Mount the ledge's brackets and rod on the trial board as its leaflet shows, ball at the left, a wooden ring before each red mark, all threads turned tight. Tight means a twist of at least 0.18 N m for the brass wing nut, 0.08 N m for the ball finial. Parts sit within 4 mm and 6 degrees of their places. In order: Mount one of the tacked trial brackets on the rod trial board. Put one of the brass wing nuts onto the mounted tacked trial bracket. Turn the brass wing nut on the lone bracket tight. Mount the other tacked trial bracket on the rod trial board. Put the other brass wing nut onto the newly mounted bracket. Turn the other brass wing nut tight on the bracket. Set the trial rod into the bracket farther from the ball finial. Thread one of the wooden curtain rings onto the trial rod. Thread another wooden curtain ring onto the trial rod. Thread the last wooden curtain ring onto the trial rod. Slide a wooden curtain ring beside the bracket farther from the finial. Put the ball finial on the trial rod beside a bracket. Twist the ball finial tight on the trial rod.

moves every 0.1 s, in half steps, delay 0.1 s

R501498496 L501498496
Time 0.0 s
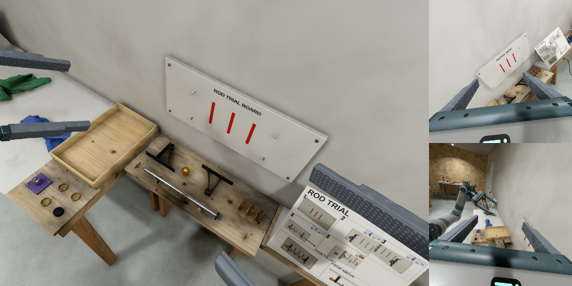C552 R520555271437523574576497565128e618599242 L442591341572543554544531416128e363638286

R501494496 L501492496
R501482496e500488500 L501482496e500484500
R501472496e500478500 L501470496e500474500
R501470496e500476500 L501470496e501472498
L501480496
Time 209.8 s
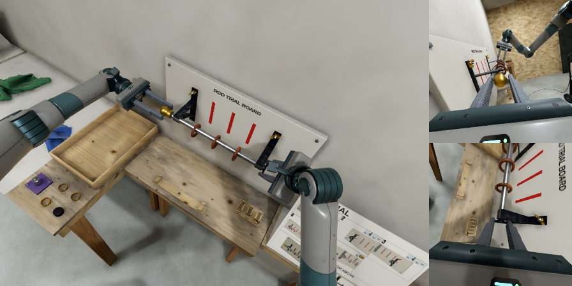C552 R561661350488578561546450574033e574662243 L478659399585500447447500415045e382648359

L501496496386500572500
L501498496417500552500
L501498496453500529500
hold
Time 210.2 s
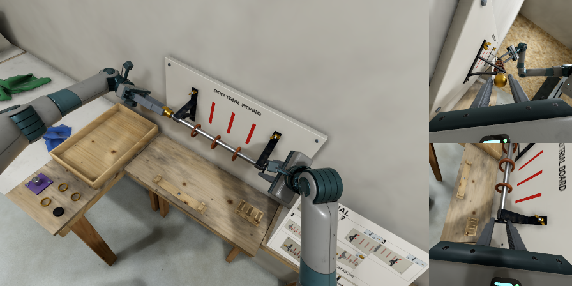C552 R561661350488578561546450574033e574662243 L478659399585500447461433437045e381645361

hold
hold
L501496496500500500479
hold
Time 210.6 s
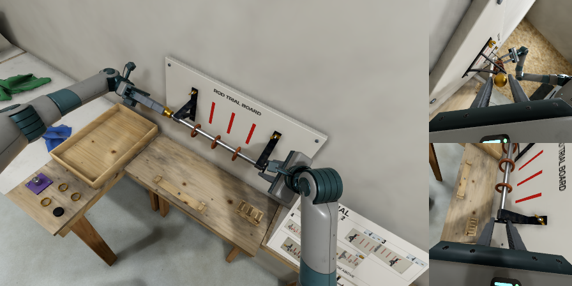C552 R561661350488578561546450574033e574662243 L478659399585500447464426443045e381645361

hold
hold
L501496496508500496500
L501496496539500477500e509500502
L501498496575500455500
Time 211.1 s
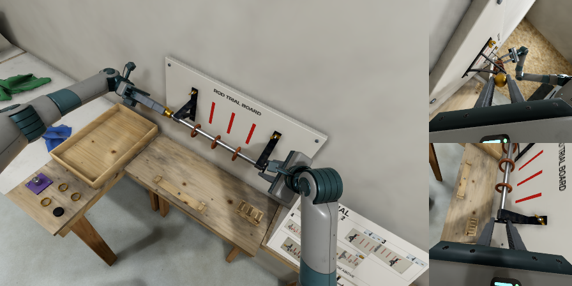C552 R561661350488578561546450574033e574662243 L478659399585500447464427442034e381645361

L501498496604500437500
L501498496616500429500
L501498496621500425500
L501496496623500424500e519520492
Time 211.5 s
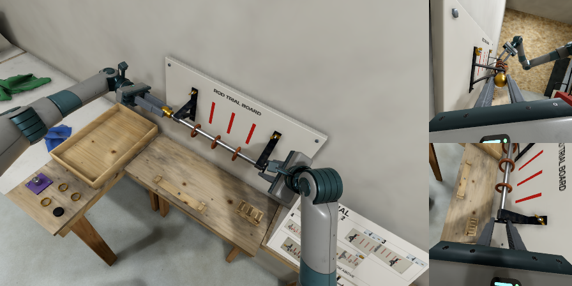C552 R561661350488578561546450574033e574662243 L478659399585501447449474418034e381647360

L501496496623500424500
L501496496623500424500
L501496496623500424500
L501496496623500424500e525518494
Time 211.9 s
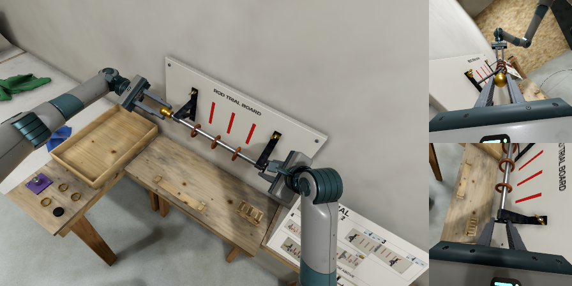C552 R561661350488578561546450574033e574662243 L478659399585501447455552427034e383651358

L501498496623500424500
L501496496623500424500
L501496496623500424500
L501496496623500424500e525512497
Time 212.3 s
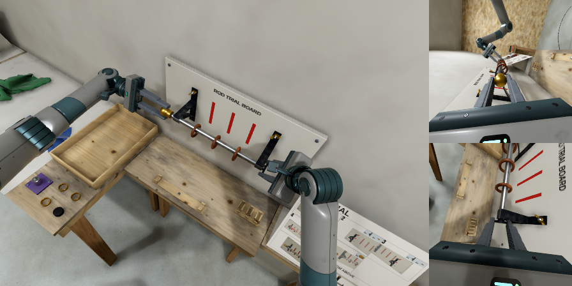C552 R561661350488578561546450574033e574662243 L478659399585500448488598482034e386654356

L501496496623502424500
L501496496623502424500
L501496496623500424500
L501496496623500424500
